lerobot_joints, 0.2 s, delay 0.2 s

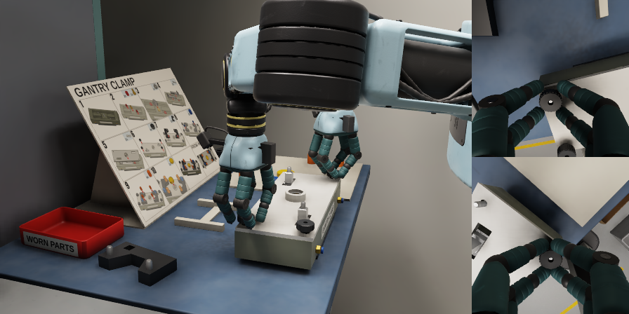R joints 98 53 -99 136 -89 85 42, 329 -143 77, 0 0 -100, -76 -65 0, 1, tips 18 -9 129, 19 8 128, -19 8 128, -19 -8 128. L joints 103 45 -105 114 -84 81 -38, 425 147 77, 0 0 -100, -26 -97 0, 14, tips 19 15 131, 19 -15 131, -19 -15 131, -19 15 131. Torso joints 682. Base. Camera 200 834 370, 32 -91 -26, -94 -33 0
{"right_j1.pos": 97.8, "right_j2.pos": 53.4, "right_j3.pos": -98.9, "right_j4.pos": 135.8, "right_j5.pos": -89.0, "right_j6.pos": 84.9, "right_j7.pos": 41.6, "right_grip.pos": 1, "right_thumb_x.pos": 18.2, "right_thumb_y.pos": -9.1, "right_thumb_z.pos": 128.6, "right_index_x.pos": 18.6, "right_index_y.pos": 8.2, "right_index_z.pos": 127.6, "right_middle_x.pos": -18.6, "right_middle_y.pos": 7.6, "right_middle_z.pos": 128.4, "right_ring_x.pos": -18.6, "right_ring_y.pos": -7.6, "right_ring_z.pos": 128.1, "left_j1.pos": 103.0, "left_j2.pos": 45.3, "left_j3.pos": -105.4, "left_j4.pos": 113.9, "left_j5.pos": -84.1, "left_j6.pos": 80.8, "left_j7.pos": -38.3, "left_grip.pos": 13, "left_thumb_x.pos": 18.5, "left_thumb_y.pos": 15.0, "left_thumb_z.pos": 131.4, "left_index_x.pos": 18.6, "left_index_y.pos": -15.2, "left_index_z.pos": 130.9, "left_middle_x.pos": -18.6, "left_middle_y.pos": -14.9, "left_middle_z.pos": 131.1, "left_ring_x.pos": -18.6, "left_ring_y.pos": 14.7, "left_ring_z.pos": 131.2, "t1.pos": 681.6, "forward.pos": 0.0, "left.pos": 0.0, "turn_left.pos": 0.0}

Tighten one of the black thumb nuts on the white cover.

{"right_j1.pos": 97.6, "right_j2.pos": 53.7, "right_j3.pos": -98.9, "right_j4.pos": 135.8, "right_j5.pos": -89.1, "right_j6.pos": 84.8, "right_j7.pos": -17.5, "right_grip.pos": 13, "right_thumb_x.pos": 18.2, "right_thumb_y.pos": -14.6, "right_thumb_z.pos": 131.4, "right_index_x.pos": 18.6, "right_index_y.pos": 15.7, "right_index_z.pos": 131.6, "right_middle_x.pos": -18.6, "right_middle_y.pos": 15.8, "right_middle_z.pos": 131.7, "right_ring_x.pos": -18.6, "right_ring_y.pos": -15.8, "right_ring_z.pos": 131.5, "left_j1.pos": 104.4, "left_j2.pos": 45.0, "left_j3.pos": -107.1, "left_j4.pos": 113.9, "left_j5.pos": -83.4, "left_j6.pos": 79.6, "left_j7.pos": 17.8, "left_grip.pos": 13, "left_thumb_x.pos": 18.4, "left_thumb_y.pos": 14.9, "left_thumb_z.pos": 131.6, "left_index_x.pos": 18.6, "left_index_y.pos": -14.9, "left_index_z.pos": 131.2, "left_middle_x.pos": -18.6, "left_middle_y.pos": -15.5, "left_middle_z.pos": 131.1, "left_ring_x.pos": -18.6, "left_ring_y.pos": 14.9, "left_ring_z.pos": 131.2, "t1.pos": 682.3, "forward.pos": 0.0, "left.pos": 0.0, "turn_left.pos": 0.0}
